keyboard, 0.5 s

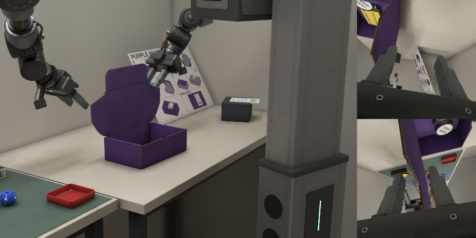R -90 340 1773, -43 67 -60, 80 -1 -59, 35. L -301 359 1578, 44 67 60, -81 0 59, 55. Base. Camera 540, 0 25 97, 100 0 0

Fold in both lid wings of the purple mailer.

R> a16 f24 s22 l1 L> d11 f10 s1 e1
